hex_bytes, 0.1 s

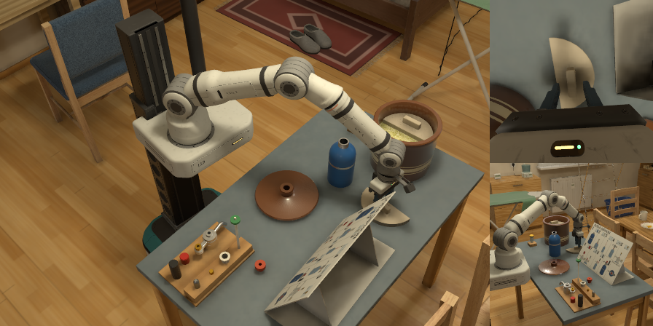R 360 1409 1088, 0 100 0, -76 0 -65, 46. Base. Camera 1467, -5 74 67, 100 6 0

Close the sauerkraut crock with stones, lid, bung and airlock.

7FF7FE847800800800959800800800
